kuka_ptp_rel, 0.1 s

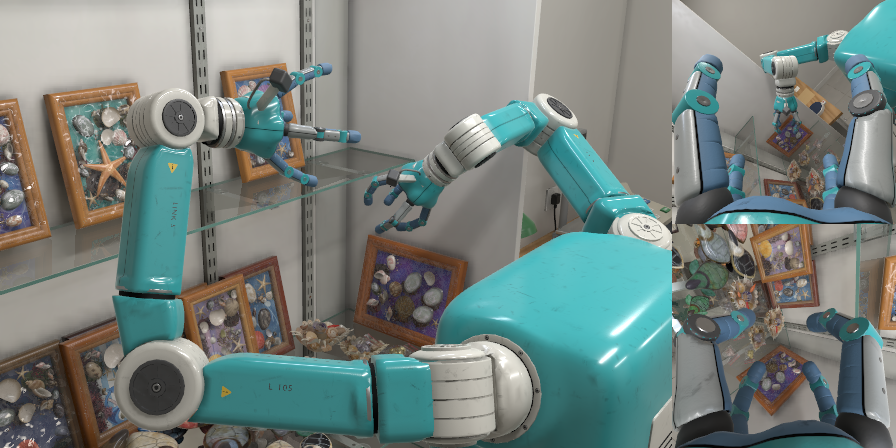R joints 111 56 -65 127 -102 92 -27, 417 -105 420, 72 8 -69, 41 -84 34, 65, tips 0 -42 123, 36 0 122, 0 36 122, -36 0 122. L joints 72 57 2 98 -37 80 -106, 310 195 635, -20 -97 -15, -98 21 -2, 126, tips 0 73 123, 73 0 123, 0 -73 123, -73 0 123. Torso joints 652. Camera -346 929 837, 61 -72 -32, -76 -65 1

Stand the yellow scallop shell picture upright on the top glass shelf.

R: PTP_REL {A1 -0.97, A2 -2.91, A3 -2.49, A4 -2.71, A5 -3.27, A6 -0.39, A7 -1.10}
R: GRIP(73.0)
